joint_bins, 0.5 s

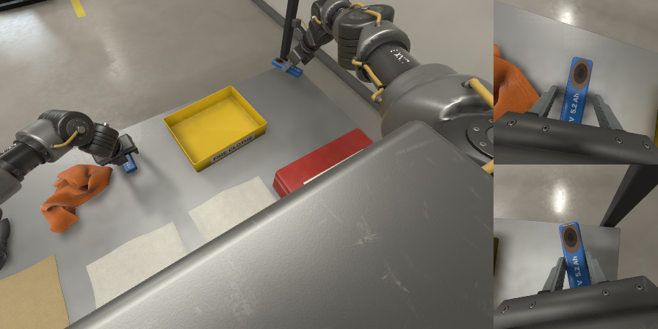R joints 74 39 -99 19 -46 27 64, 689 -580 75, 45 14 -88, 31 -95 0, 38. L joints 69 12 -92 64 -58 -33 135, 661 118 16, 40 2 -91, 4 -100 0, 67. Torso joints 793. Base. Head -31 61. Camera 107 -34 671, 41 -25 -88, -52 -86 0

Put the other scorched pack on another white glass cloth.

128 128 128 128 128 128 128 76 128 128 128 127 128 128 128 120 128 128 128 128 128 128
